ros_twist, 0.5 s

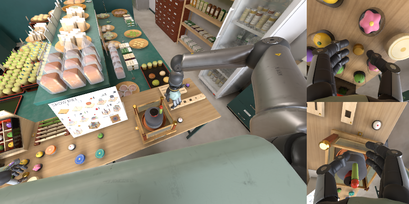R 486 -211 208, -2 -4 -100, -86 -51 4, 37, tips 0 -28 145, 23 26 146, 0 27 147, -23 26 147. L 252 792 29, 3 2 -100, -77 -64 -3, 40, tips 0 30 145, 23 -28 147, 0 -28 147, -23 -28 146. Base. Camera 124 -11 809, 54 -11 -83, -19 -98 0

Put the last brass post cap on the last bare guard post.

right_twist: {linear: {x: 0.000, y: 0.000, z: 0.000}, angular: {x: 0.00, y: 0.00, z: 0.00}}
right_gripper: {position: 0.036}
right_thumb: {thumb_x: 0.000, thumb_y: 0.000, thumb_z: 0.000}
right_index: {index_x: 0.000, index_y: 0.000, index_z: 0.000}
right_middle: {middle_x: 0.000, middle_y: 0.000, middle_z: 0.000}
right_ring: {ring_x: 0.000, ring_y: 0.000, ring_z: 0.000}
left_twist: {linear: {x: 0.000, y: -0.001, z: -0.022}, angular: {x: 0.00, y: 0.00, z: 0.00}}
left_gripper: {position: 0.030}
left_thumb: {thumb_x: 0.000, thumb_y: -0.011, thumb_z: -0.003}
left_index: {index_x: 0.000, index_y: 0.005, index_z: -0.002}
left_middle: {middle_x: 0.000, middle_y: 0.006, middle_z: -0.002}
left_ring: {ring_x: 0.000, ring_y: 0.005, ring_z: -0.002}
cmd_vel: {linear: {x: 0.000, y: 0.000}, angular: {z: 0.000}}
